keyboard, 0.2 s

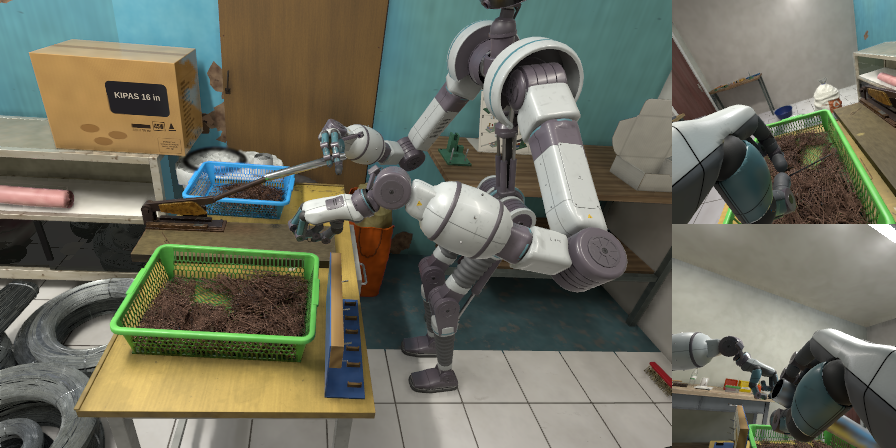R 42 522 1190, 15 48 -87, -34 -80 -50, 25, tips 21 35 154, 30 80 154, 6 81 154. L -22 573 840, -28 94 19, 94 23 24, 0, tips 24 -44 133, 28 -68 135, 9 -55 82. Base. Camera 816, 4 53 85, 100 -8 0

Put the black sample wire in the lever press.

R> x15 L> a33 w33 j2
